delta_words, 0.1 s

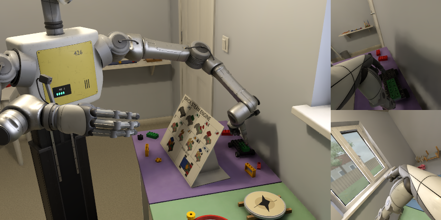R -115 324 721, 85 25 47, 52 -17 -84, 104, tips 9 -10 133, 25 112 135, 7 113 135, -11 113 131. L 349 782 1427, 34 94 8, 26 -1 -97, 55, tips 11 -2 134, 16 -100 136, 7 -47 80, -10 -43 71. Base. Camera 879, -1 40 92, 100 4 0

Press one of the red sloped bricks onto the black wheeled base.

R right 0 L up 2 tipaway 0 open 1t499501500i500500500m500500500 B500500500
